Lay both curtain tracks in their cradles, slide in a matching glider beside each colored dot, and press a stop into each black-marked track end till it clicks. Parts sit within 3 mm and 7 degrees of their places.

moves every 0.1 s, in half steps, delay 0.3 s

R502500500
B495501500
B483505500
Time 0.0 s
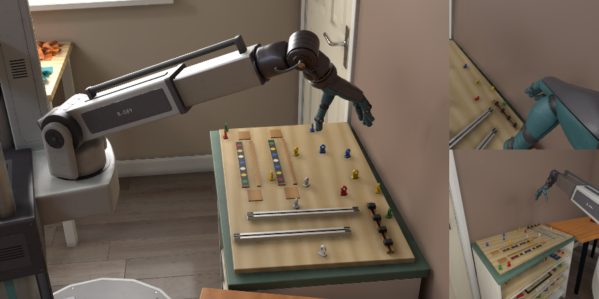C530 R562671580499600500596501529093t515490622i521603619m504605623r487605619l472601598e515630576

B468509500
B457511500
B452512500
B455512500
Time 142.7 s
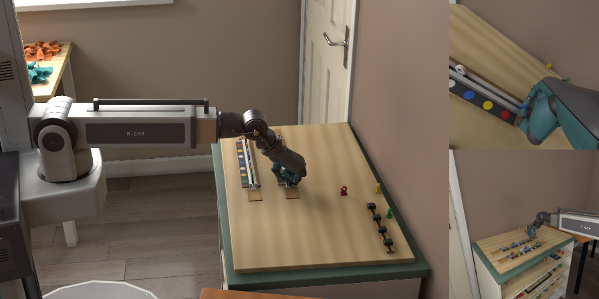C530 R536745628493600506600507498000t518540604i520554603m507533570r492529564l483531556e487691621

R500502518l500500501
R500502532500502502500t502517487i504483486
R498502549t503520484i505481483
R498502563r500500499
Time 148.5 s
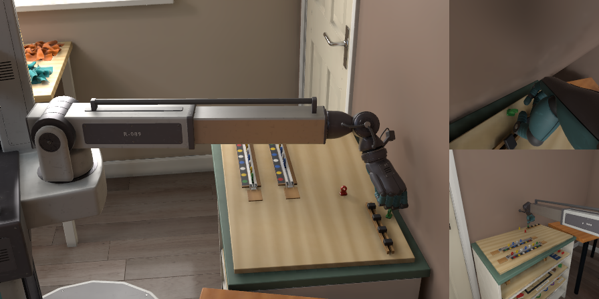C530 R597739585496600506552508415002t518532604i519563605m506536586r492532578l482532570e557685606

R505526505500490500500t500505500i500495498
R502520502500496500500
R500512500i501495499
Rt500502500i501496499
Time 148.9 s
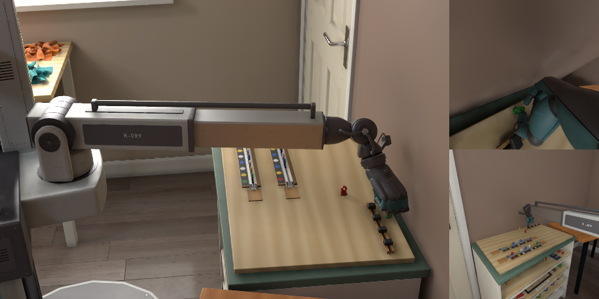C530 R598744587496600506560507420001t518533604i519562605m506536586r492532578l482532570e556689606

Ri501496499
Rt500502500i500496499
Rt500503500
Rt500502500i500500501
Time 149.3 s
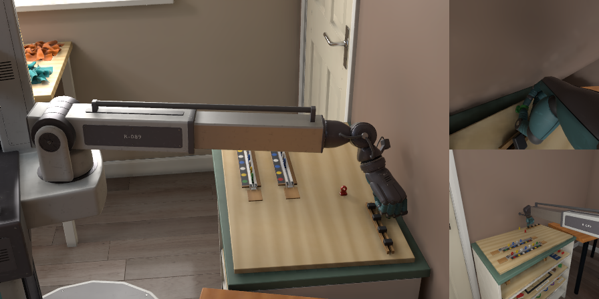C530 R598746587496600506561507421000t518538604i520556603m506536586r492532578l482532570e556692605

Rt501511493i502490493m500500498r500499498l501500499
Rt503522482i505480482m500498496r500499496l501499496
Rt505528473i507476472m500498496
Rm500498496r500499496l502499496
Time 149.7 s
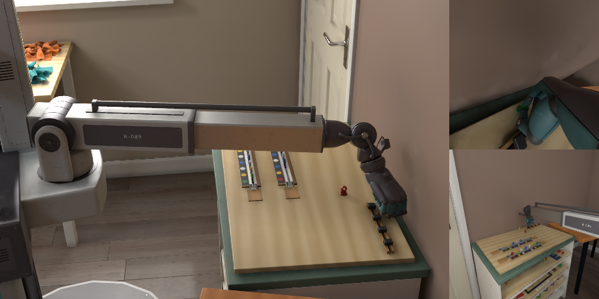C530 R598746587496600506561507421000t517539604i520554603m506536586r492532578l482532570e556692605

R500498500t506529473i507475472m500498496r500499496l502500496
R500490500m500499496r500499496l501500496
R500480500m500499496r500499496l501499496
R496472501500498500500i507475471m500499496r500499496l500499496
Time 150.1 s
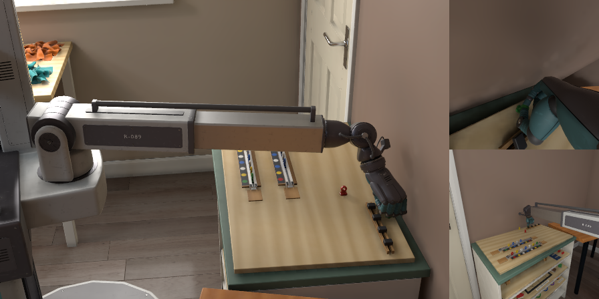C530 R598746587496600506561507421000t517540603i520554603m506534581r492530574l483531565e556692605

R492466503500494500500m500499496r500499496
R479470507500486500500m500499496r500499496l500500498
R463478511500476500500m500500496r500499496l500501498
R451488514500468500500
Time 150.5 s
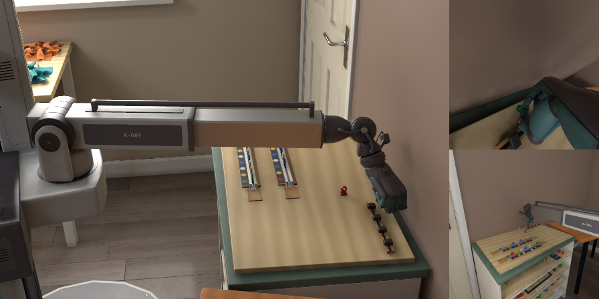C530 R598741587496600506562507422000t517541604i520554603m507532576r492529569l484530560e555688605

R445498515500464500500
R447508515500464500500m500500498r500501498
R453516512500466500500
R467528508500476500500
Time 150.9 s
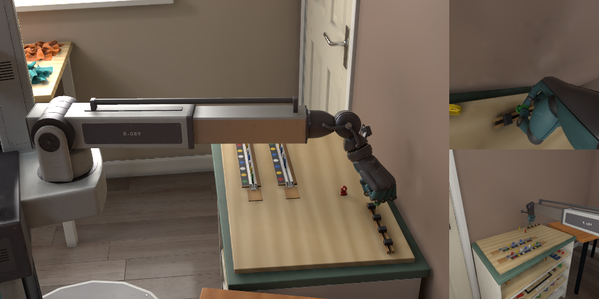C530 R589737590495600505576507435000t517541604i520554603m507532572r492528566l483531557e545684605

R480536505500486502500r499500498
R492532503
R500524502
R502514500
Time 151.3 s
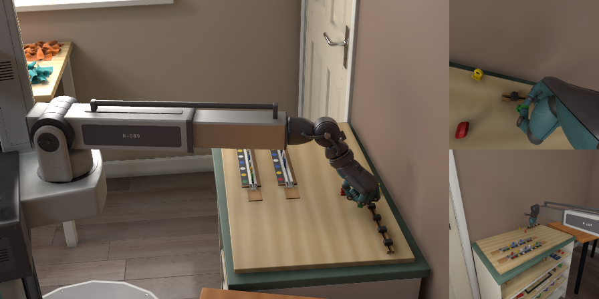C530 R580741592494600503588507453000t517541604i520554603m507532570r492529565l483531557e532687603

R500504500
hold
hold
hold
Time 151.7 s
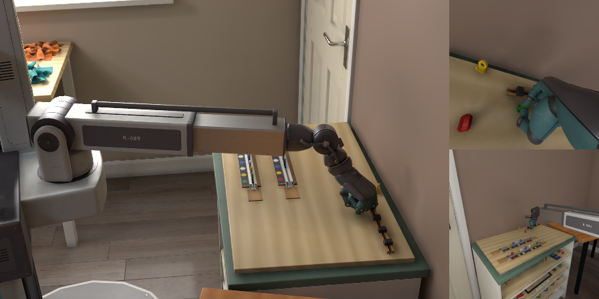C530 R579746592493600503589507455000t517541604i520554603m507532570r492528564l483531557e531692602

Rt503516488i504484487r500500499
Rt500499500i500499500r501500500
Ri500501500r499500500
Rt500499500r499500500
Rt500499500i500502500
Rt500499501r500500499
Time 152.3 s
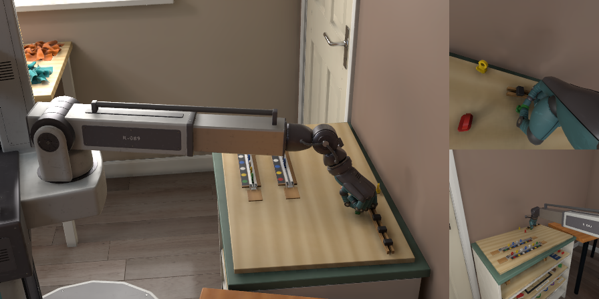C530 R579746592493600503589507455000t517540604i520554603m507532570r492528565l483531557e531692602

Rt500495500i499505501m500500501r501500500l500500501
Rt501493500i499508502m500501508r500500504l500500502
Rm500502511r499502509l500500509
Rt500498500m500502507r499502508l500499508
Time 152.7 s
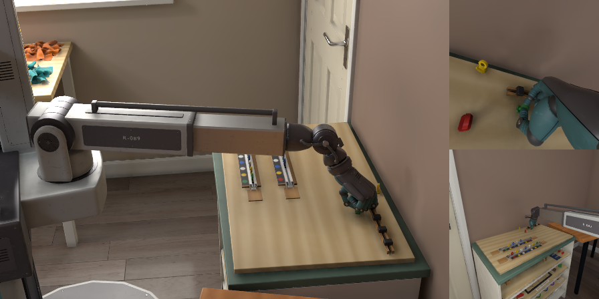C530 R579746592493600503589507455000t517538604i520556603m507532570r492528565l483531557e531691602

Rm500503508r500501505l500501508
Rm500502506r500501503
R502494500m499502505r500501503l500502504
R500484500
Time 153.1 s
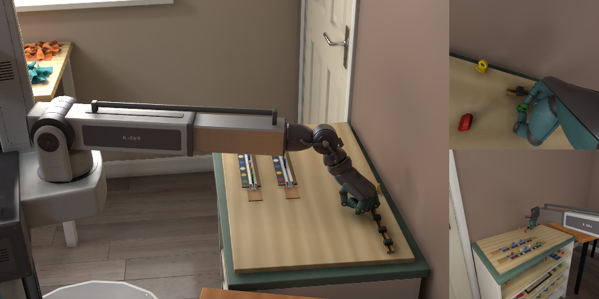C530 R579746592493600503589508455001t518532604i519563605m507534580r491530573l483531564e531691602

R500474500i499499499m500501502l500501502
R500466498r500500501l500500502
R499472496
R499488492i500499500
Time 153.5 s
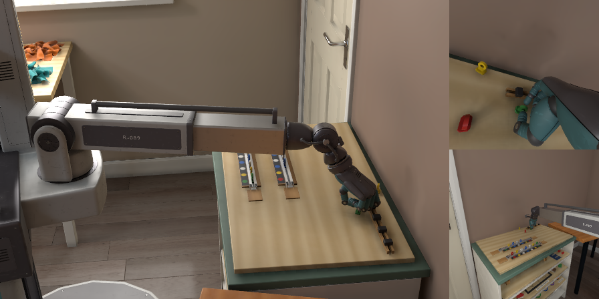C530 R579744592493600503589508455002t517533604i519564605m506536586r491531577l482532569e531690602

R499500492
hold
hold
hold
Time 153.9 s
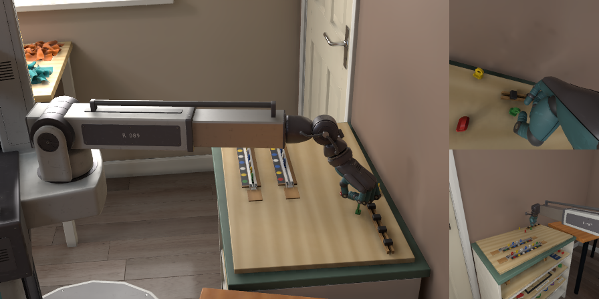C530 R579739591493600503589507455002t517533604i518563604m507536587r491531579l482532570e531685601

R502506502500496500500
R502514504500494500500
R502522504500494500500
R502528504500492500500t500502500i500498500
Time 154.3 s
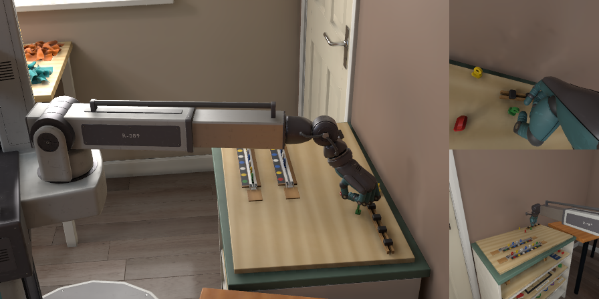C530 R579739591493600503589507455002t517533604i518562605m507536587r491531579l482532570e531686601

R500526502t500505500i501495499
R500520500
Ri501495499
R502502500t500502500i500495499
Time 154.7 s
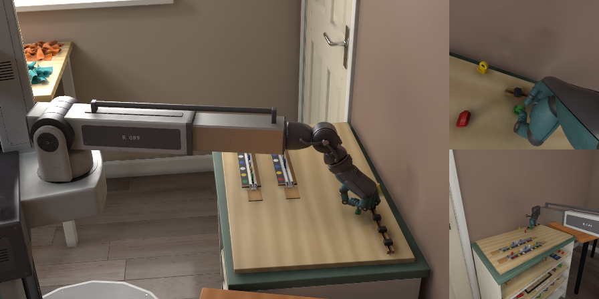C530 R579744592493600503591508460000t517534604i518561605m507536587r491531579l482532570e531689601

Rt500502500i500496499
Rt500501500i500499500
Rt502508494i502492494m500499498r500500497l501500499
Rt502515489i503486489m500498496r500499496l501499496
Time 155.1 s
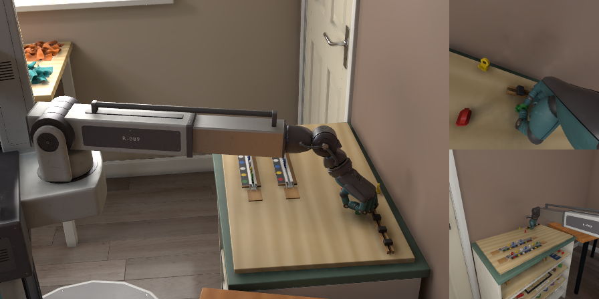C530 R579746592493600503591508460000t517538604i519555603m507536587r491531579l482532570e531692601

Rt503517487i504484487m500498496r500499496l502499496
Rt502514490i503486489m500498496r500499496l502499496
R500498500t502514491i503486490m500498496r500499496l502500496
R500488500m500498496r500499496l501499496
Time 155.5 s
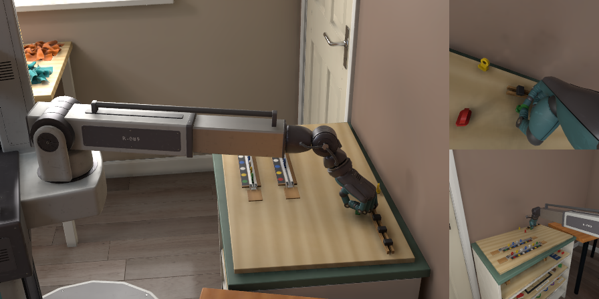C530 R579746592493600503591507460000t518540603i520553602m507535584r491531576l483531567e531692601

R500474502m500499496r500499496l501499496
R497460510m500499496r500499496l500500497
R491450523500498500500m500499496r500499496l500500498
R478452551500494500500m500499496r500499496l500500498
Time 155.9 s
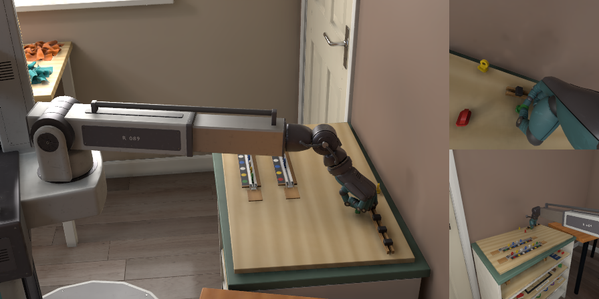C530 R579744592493600503591507460000t518540603i520553603m507533580r492529572l484530562e531691601

R468462579500492500500m500499496r500499496l500501498
R460476596500490500500m500500497r500500496
R457488604500490500500t502517487i504484486m500500497l500501499
R455496609502490502500t503520484i505482483m500501498r500500497
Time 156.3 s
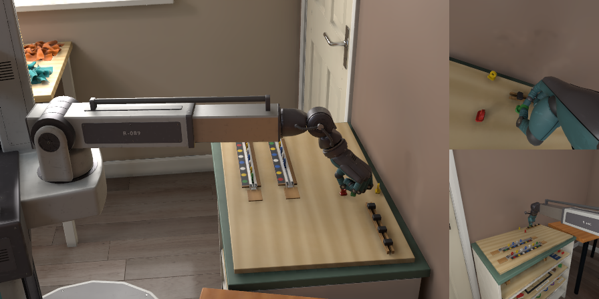C530 R575734600493600503592507462000t518540604i520553603m507532575r492528568l484530558e528682605

R456500610502488502500t503523481i505480480m500501498r500501497
R456500610500488500500t504525478i506478477
R455500609500488500500t505527475i507476474
R455502609502488502500t505528473i507476472
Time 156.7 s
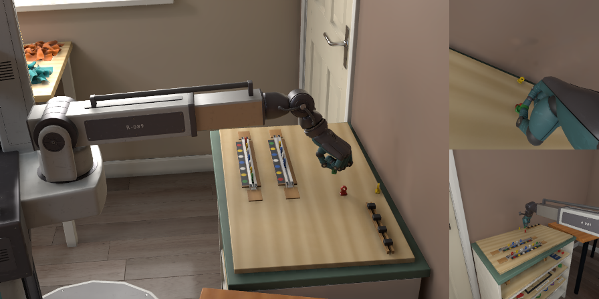C530 R566731623493600502595507470000t518540604i520553603m507532571r492528565l483531557e518679623

R458502610502490502500
R457500608502490502500
R455500609502488502500
R455500609502488500500
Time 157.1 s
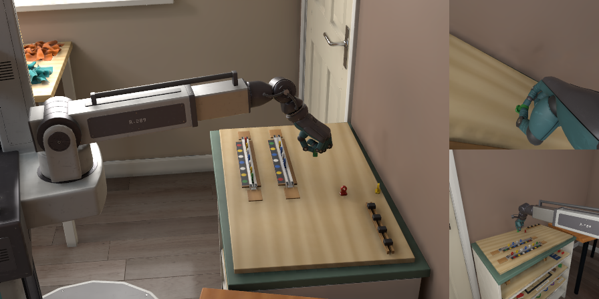C530 R555731648493600501597507478000t518540604i520553603m507533570r492529564l483531556e508680642

R456500610500488500500
R457502608500490502500
R457506606502490502500
R459514602502488502500
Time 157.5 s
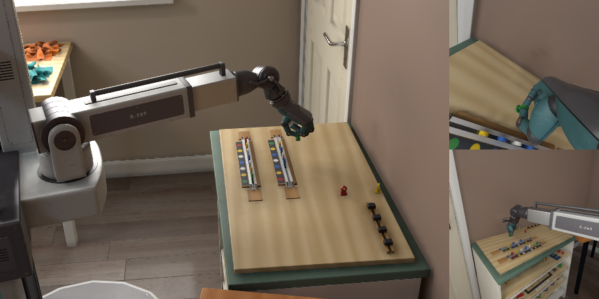C530 R545731672493600501599507487000t518540604i520553603m507533570r492529564l483531556e499680660

R462522596502490500500
R473534570502492500500
R485544540
R494540517
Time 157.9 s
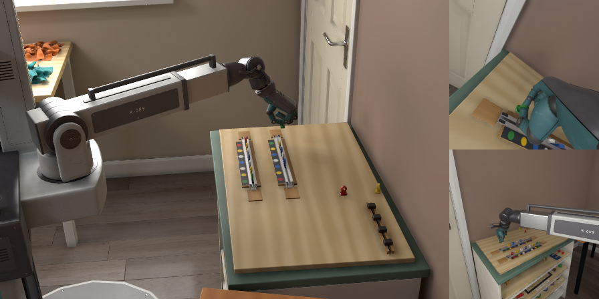C530 R536733696493600500600507495000t518540604i520553603m507533570r492529564l483531556e491681678

R499530504t504526477i506477476m500500499r500500498
R502516498t503522481i505480480m500499498r500499497l500500498
Rt502519486i504483485
Rt502515489i503486488
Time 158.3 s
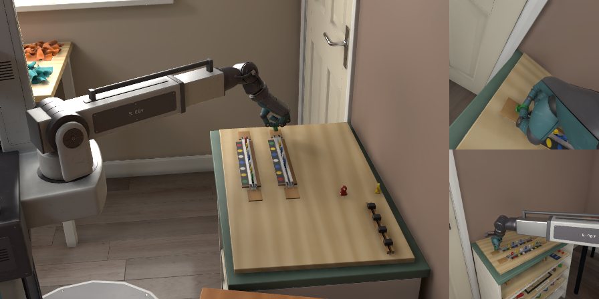C530 R532742704493600500600507497000t518540604i520553603m507533570r492529564l483531556e487688687

Rt501514490i503486489l501500501
hold
Rm500501501r499501500l501500502
hold
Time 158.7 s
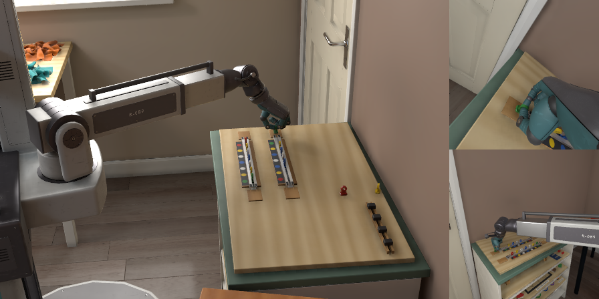C530 R532743704493600500600507497000t518540604i520553603m507532568r492528562l483531554e487690687

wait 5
R503504494
R502508488498498500500
R502508482
R503504475
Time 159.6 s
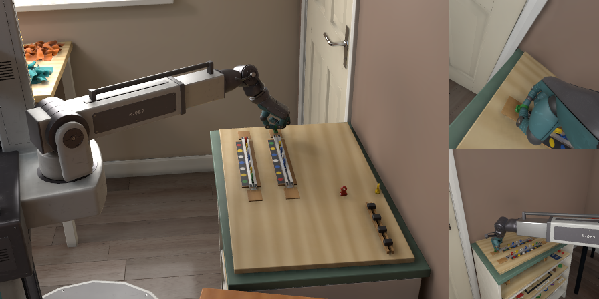C530 R532743704493600500600507497000t518540604i520553603m507532570r492529563l483531556e487689687

R504502467
R503500463
R502500469
R503500479
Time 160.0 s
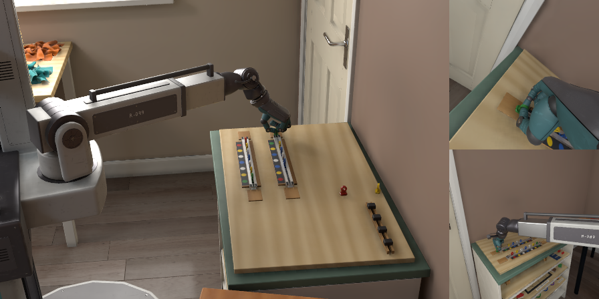C530 R532745701493600499600507498000t518540604i520553603m507532570r492529563l483531556e487691684

R503500490
hold
hold
R502500488500502502500
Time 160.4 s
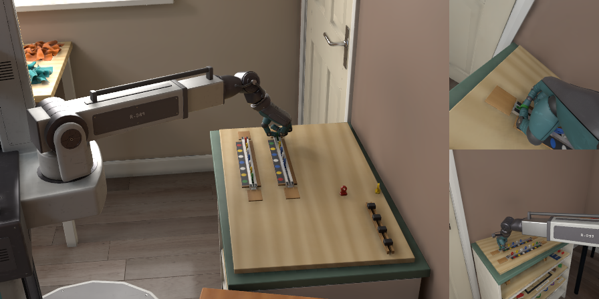C530 R533745694493600500600507498000t518540604i520553603m507532570r492529563l483531556e487691678

R503500475
R502500471500504500500
R503500473
R502500484
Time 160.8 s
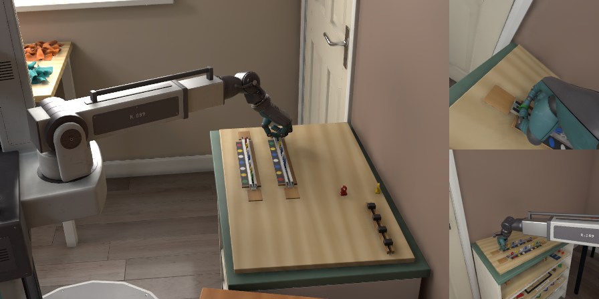C530 R533745693492600500600508498000t518540604i520553603m507532570r492529563l483531556e488691677

R501500494
hold
hold
Rt501507495i502492494r500500499l500500501
